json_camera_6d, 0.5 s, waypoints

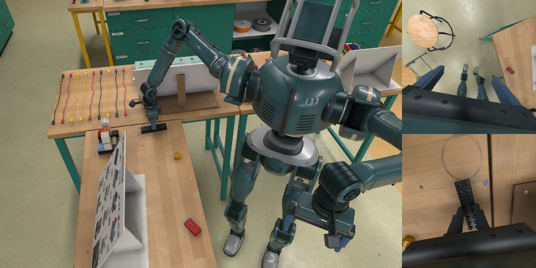R -235 -45 1506, -1 72 69, -26 -67 69, 25. L 263 241 726, -1 72 69, -90 -30 30, 110. Base. Camera 1044, 1 -72 -69
{"right": {"position": [-0.235, -0.045, 1.506], "rotation": [-0.965, 0.176, -0.196, -0.263, -0.671, 0.693], "gripper": 0.025}, "left": {"position": [0.263, 0.241, 0.726], "rotation": [-0.427, 0.621, -0.657, -0.904, -0.302, 0.302], "gripper": 0.110}, "base": [0.000, 0.000, 0.000]}

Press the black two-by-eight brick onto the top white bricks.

{"right": {"position": [-0.238, -0.054, 1.492], "rotation": [-0.947, 0.217, -0.238, -0.322, -0.659, 0.680], "gripper": 0.001}, "left": {"position": [0.263, 0.241, 0.726], "rotation": [-0.428, 0.621, -0.657, -0.904, -0.302, 0.303], "gripper": 0.110}, "base": [0.000, 0.000, 0.000]}
